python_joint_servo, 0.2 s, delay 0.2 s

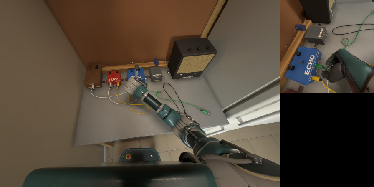R joints 27 10 -50 94 -6 -95 152, 562 6 53, 58 38 -72, 7 -91 -42, 13, tips 15 27 124, 15 67 126, 7 44 74, -10 40 66, -21 39 60. Torso joints 724. Base. Head -1 59. Camera 121 -3 669, 51 -1 -86, -2 -100 0
arm.servo_j([0.473, 0.177, -0.869, 1.648, -0.109, -1.652, 2.648])
arm.gripper.move(0.013)
arm.move_thumb(0.015, 0.027, 0.124)
arm.move_index(0.015, 0.067, 0.126)
arm.move_middle(0.007, 0.044, 0.074)
arm.move_ring(-0.010, 0.040, 0.066)
arm.move_little(-0.021, 0.039, 0.060)
torso.move(0.724)
base.move(0.000, 0.000, 0.000)
head.move(-0.022, 1.030)

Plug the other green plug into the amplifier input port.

arm.servo_j([0.422, 0.159, -0.840, 1.753, -0.237, -1.912, 2.783])
arm.move_index(0.015, 0.067, 0.125)
arm.move_middle(0.007, 0.044, 0.075)
